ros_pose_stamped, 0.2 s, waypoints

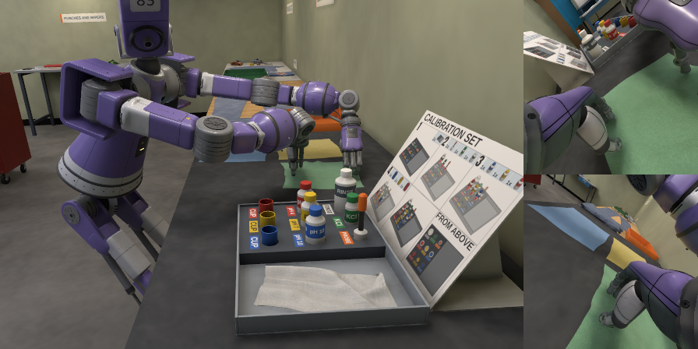R 495 169 27, -2 9 -100, -26 96 9, 38, tips 15 20 124, 21 73 126, 4 73 125, -13 74 122. L 667 207 24, -1 8 -100, -26 96 8, 38, tips 15 -20 124, 21 -73 125, 4 -74 126, -12 -74 122. Base. Camera 773 -1040 480, -29 89 -36, 95 30 -3
right_pose: {position: {x: 0.4947, y: 0.1689, z: 0.0267}, orientation: {x: 0.131, y: -0.990, z: -0.046, w: 0.007}}
right_gripper: {position: 0.0379}
right_thumb: {thumb_x: 0.0153, thumb_y: 0.0202, thumb_z: 0.1244}
right_index: {index_x: 0.0209, index_y: 0.0728, index_z: 0.1255}
right_middle: {middle_x: 0.0039, middle_y: 0.0732, middle_z: 0.1254}
right_ring: {ring_x: -0.0126, ring_y: 0.0740, ring_z: 0.1217}
left_pose: {position: {x: 0.6672, y: 0.2073, z: 0.0243}, orientation: {x: 0.132, y: -0.990, z: -0.040, w: 0.002}}
left_gripper: {position: 0.0379}
left_thumb: {thumb_x: 0.0146, thumb_y: -0.0204, thumb_z: 0.1241}
left_index: {index_x: 0.0209, index_y: -0.0728, index_z: 0.1254}
left_middle: {middle_x: 0.0041, middle_y: -0.0736, middle_z: 0.1256}
left_ring: {ring_x: -0.0124, ring_y: -0.0738, ring_z: 0.1218}
base: {forward: 0.0000, left: 0.0000, turn_left: 0.000}

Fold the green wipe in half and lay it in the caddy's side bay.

right_pose: {position: {x: 0.4944, y: 0.1690, z: 0.0136}, orientation: {x: 0.130, y: -0.990, z: -0.045, w: 0.007}}
right_gripper: {position: 0.0371}
right_index: {index_x: 0.0210, index_y: 0.0729, index_z: 0.1260}
right_middle: {middle_x: 0.0045, middle_y: 0.0725, middle_z: 0.1263}
right_ring: {ring_x: -0.0125, ring_y: 0.0741, ring_z: 0.1216}
left_pose: {position: {x: 0.6665, y: 0.2084, z: 0.0154}, orientation: {x: 0.132, y: -0.991, z: -0.039, w: 0.001}}
left_gripper: {position: 0.0380}
left_thumb: {thumb_x: 0.0148, thumb_y: -0.0200, thumb_z: 0.1241}
left_index: {index_x: 0.0209, index_y: -0.0730, index_z: 0.1255}
left_middle: {middle_x: 0.0041, middle_y: -0.0738, middle_z: 0.1256}
left_ring: {ring_x: -0.0124, ring_y: -0.0742, ring_z: 0.1218}
base: {forward: 0.0000, left: 0.0004, turn_left: 0.000}
